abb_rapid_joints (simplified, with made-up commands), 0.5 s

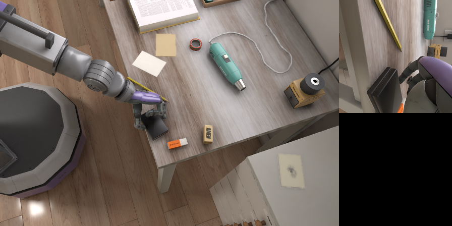R joints 64 68 108 3 -19 -68, 343 -633 19, -28 -63 -72, 95 -27 -14, 35, tips 16 10 115, 16 86 115, 7 34 79, -8 29 71, -18 31 63. Torso joints 663. Camera 111 -849 796, 34 24 -91, 66 -75 5
MoveAbsJ [63.6,67.7,107.6,2.5,-19.1,-68.0], v10, fine, tool0;
g_MoveTo 35.0;
Set_thumb [15.5,9.8,115.0];
Set_index [15.5,85.6,114.7];
Set_middle [6.8,34.0,79.3];
Set_ring [-8.0,29.1,71.0];
Set_little [-17.8,30.6,63.2];
Set_torso [662.9];

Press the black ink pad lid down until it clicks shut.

MoveAbsJ [65.0,67.7,97.4,16.9,-16.2,-78.4], v150, fine, tool0;
g_MoveTo 36.2;
Set_thumb [15.3,10.0,114.5];
Set_middle [5.8,36.0,86.3];
Set_ring [-9.1,30.8,76.4];
Set_little [-17.4,32.3,69.0];
